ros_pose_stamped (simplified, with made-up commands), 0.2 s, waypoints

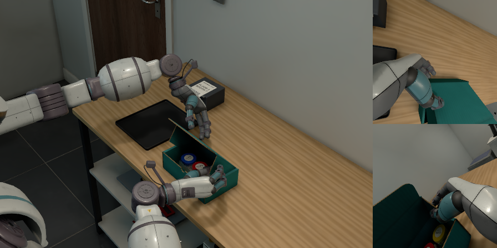R 793 -114 119, 94 28 -20, 32 -93 18, 0, tips 22 46 153, 30 68 154, 6 64 154. L 897 89 113, -49 -76 -42, -66 0 75, 80, tips 21 -8 153, 29 -108 155, 6 -108 154. Base. Camera -7 -922 1153, 51 61 -60, 77 -64 0
right_pose: {position: {x: 0.7933, y: -0.1137, z: 0.1192}, orientation: {x: -0.753, y: -0.183, z: -0.631, w: 0.033}}
right_gripper: {position: 0.0000}
right_thumb: {thumb_x: 0.0221, thumb_y: 0.0455, thumb_z: 0.1529}
right_index: {index_x: 0.0302, index_y: 0.0676, index_z: 0.1542}
right_middle: {middle_x: 0.0063, middle_y: 0.0640, middle_z: 0.1536}
left_pose: {position: {x: 0.8967, y: 0.0892, z: 0.1131}, orientation: {x: 0.705, y: -0.463, z: 0.006, w: 0.537}}
left_gripper: {position: 0.0798}
left_thumb: {thumb_x: 0.0209, thumb_y: -0.0076, thumb_z: 0.1532}
left_index: {index_x: 0.0295, index_y: -0.1075, index_z: 0.1547}
left_middle: {middle_x: 0.0056, middle_y: -0.1080, middle_z: 0.1544}
base: {forward: 0.0000, left: 0.0000, turn_left: 0.000}

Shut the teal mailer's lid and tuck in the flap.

right_pose: {position: {x: 0.7938, y: -0.1127, z: 0.1175}, orientation: {x: -0.754, y: -0.188, z: -0.629, w: 0.033}}
right_thumb: {thumb_x: 0.0192, thumb_y: 0.0522, thumb_z: 0.1508}
right_index: {index_x: 0.0294, index_y: 0.0593, index_z: 0.1513}
right_middle: {middle_x: 0.0064, middle_y: 0.0630, middle_z: 0.1531}
left_pose: {position: {x: 0.8961, y: 0.0635, z: 0.1082}, orientation: {x: 0.703, y: -0.464, z: -0.002, w: 0.538}}
left_gripper: {position: 0.0802}
left_thumb: {thumb_x: 0.0210, thumb_y: -0.0073, thumb_z: 0.1532}
left_index: {index_x: 0.0294, index_y: -0.1077, index_z: 0.1547}
left_middle: {middle_x: 0.0057, middle_y: -0.1082, middle_z: 0.1544}
base: {forward: -0.0002, left: -0.0001, turn_left: 0.000}
